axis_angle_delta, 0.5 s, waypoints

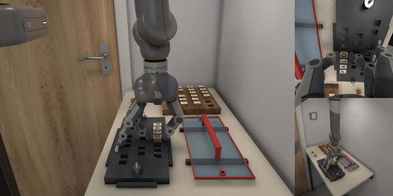R 447 -68 42, 0 -1 -100, -98 20 0, 23, tips 0 -24 176, 30 96 176, 0 22 178, -30 95 176. Camera 347 -590 354, 13 92 -36, 99 -16 -4

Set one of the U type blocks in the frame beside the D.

position: 2.2 2.1 3.2; rotation: 0.31 0.19 0.93 0.9; gripper: 3.7; thumb: 0.0 -0.7 0.0; index: 0.0 2.1 -1.3; middle: 0.0 0.7 0.0; ring: 0.0 2.1 -1.3
